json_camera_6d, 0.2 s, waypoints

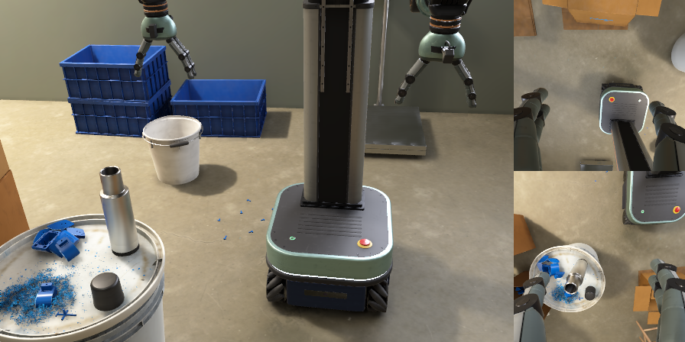R -242 -260 1388, 5 87 49, 98 5 -18, 126, tips 0 -75 146, 12 74 147, -12 74 147. L 387 -157 1149, 5 87 49, -98 -5 18, 126, tips 0 75 145, 12 -74 147, -12 -74 147. Camera 1317, -4 -87 -49
{"right": {"position": [-0.242, -0.260, 1.388], "rotation": [0.180, -0.492, 0.852, 0.983, 0.049, -0.180], "gripper": 0.126, "thumb": [0.000, -0.075, 0.146], "index": [0.012, 0.074, 0.147], "middle": [-0.012, 0.074, 0.147]}, "left": {"position": [0.387, -0.157, 1.149], "rotation": [-0.181, 0.491, -0.852, -0.982, -0.050, 0.180], "gripper": 0.126, "thumb": [0.000, 0.075, 0.145], "index": [0.012, -0.074, 0.147], "middle": [-0.012, -0.074, 0.147]}}

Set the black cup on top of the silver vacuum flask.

{"right": {"position": [-0.242, -0.260, 1.389], "rotation": [0.180, -0.492, 0.852, 0.983, 0.049, -0.180], "gripper": 0.126, "thumb": [0.000, -0.074, 0.146], "index": [0.012, 0.073, 0.147], "middle": [-0.012, 0.073, 0.147]}, "left": {"position": [0.387, -0.157, 1.149], "rotation": [-0.181, 0.491, -0.852, -0.982, -0.050, 0.180], "gripper": 0.126, "thumb": [0.000, 0.075, 0.145], "index": [0.012, -0.074, 0.147], "middle": [-0.012, -0.074, 0.147]}}
